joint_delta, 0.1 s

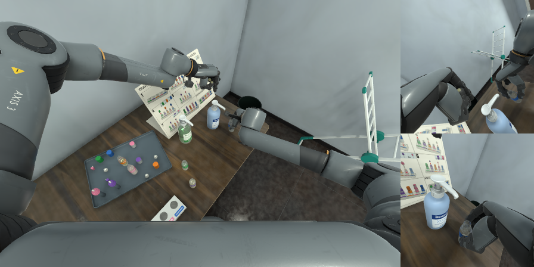R joints 28 50 -60 103 15 -57 96, 581 -160 103, 5 27 -96, 93 -36 -5, 21, tips 17 27 123, 25 65 125, 6 64 124, -14 43 57. L joints 92 38 -118 75 20 17 83, 659 -61 261, 8 -27 -96, -43 86 -27, 0, tips 23 -44 81, 24 -47 124, 6 -44 75, -13 -40 67. Torso joints 737. Base. Head 0 57. Camera 121 -1 728, 54 0 -84, 0 -100 0

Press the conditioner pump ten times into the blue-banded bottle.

R537423495440472419554485t503520494i499487496m500491496r500499500 L462470518442492539452500t500500500i500500500m500500500r500500500 B500500500
